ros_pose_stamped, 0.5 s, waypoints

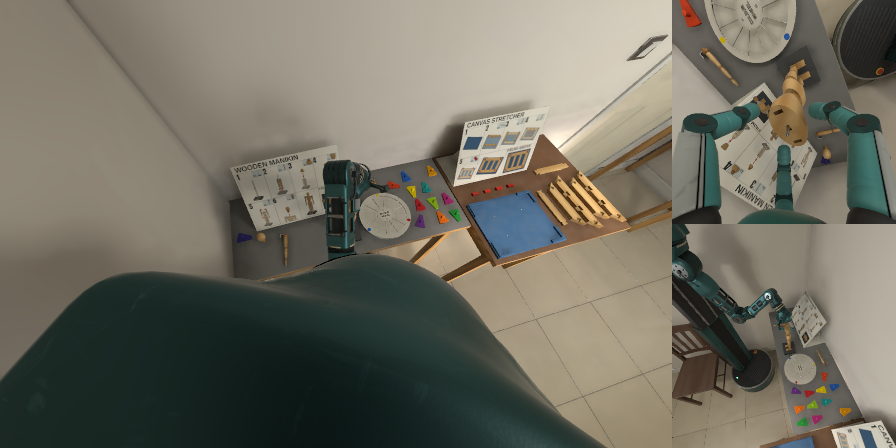R 498 146 1059, 13 10 -99, -91 41 -8, 66, tips 0 -41 152, 36 21 152, -35 20 152. Base. Head 23 64. Camera 87 25 1704, 41 18 -90, 39 -92 0
pose: {position: {x: 0.4984, y: 0.1464, z: 1.0594}, orientation: {x: -0.542, y: 0.837, z: 0.008, w: 0.083}}
gripper: {position: 0.0656}
thumb: {thumb_x: 0.0000, thumb_y: -0.0411, thumb_z: 0.1520}
index: {index_x: 0.0359, index_y: 0.0207, index_z: 0.1524}
middle: {middle_x: -0.0353, middle_y: 0.0204, middle_z: 0.1520}
base: {forward: 0.0000, left: 0.0000, turn_left: 0.000}
head: {pan: 0.404, tilt: 1.109}

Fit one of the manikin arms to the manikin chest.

pose: {position: {x: 0.4850, y: 0.1720, z: 1.1029}, orientation: {x: -0.496, y: 0.862, z: 0.051, w: 0.086}}
gripper: {position: 0.0511}
thumb: {thumb_x: 0.0000, thumb_y: -0.0380, thumb_z: 0.1520}
index: {index_x: 0.0322, index_y: 0.0187, index_z: 0.1524}
middle: {middle_x: -0.0316, middle_y: 0.0184, middle_z: 0.1520}
base: {forward: -0.0001, left: 0.0000, turn_left: -0.001}
